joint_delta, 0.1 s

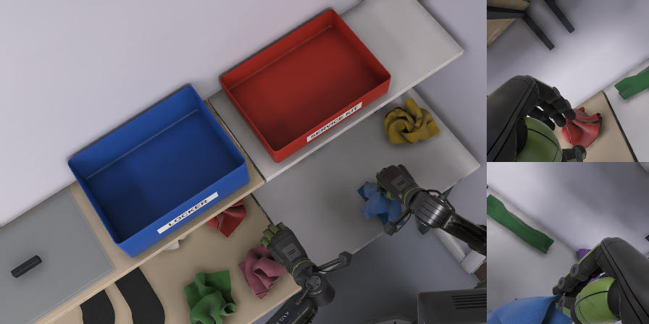R joints 12 23 -20 134 3 -90 30, 449 -183 190, 26 -2 -97, 97 -1 26, 0, tips 14 38 125, 23 48 125, 5 49 125, -13 47 121, -28 49 109. L joints 49 41 -78 124 -8 -82 81, 491 111 172, 47 0 -88, -88 1 -47, 31, tips 15 -23 124, 21 -70 125, 4 -70 125, -13 -71 122, -28 -72 109. Torso joints 473. Base. Camera 51 321 1932, 36 -13 -92, -55 -83 -10

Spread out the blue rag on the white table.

R560478498438530471486500t504530486i496485493m499493496r500500500l500500500 L500500500500500501500501t500500500i500500500m500500500r500500500l500500500
